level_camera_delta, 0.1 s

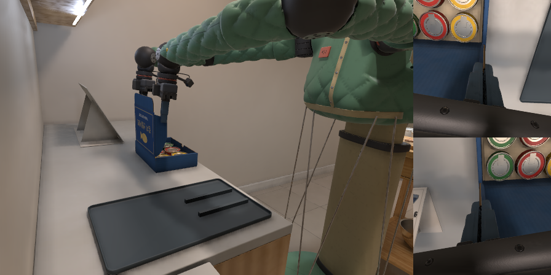R -264 159 1057, -6 100 -6, 67 0 -74, 2. L -140 160 847, -8 100 -3, 36 0 -93, 2. Base. Camera 1204, 1 25 97, 100 -5 0

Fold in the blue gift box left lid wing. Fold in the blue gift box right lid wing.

R505500494500529500498 L497500507500472500499 B500500500
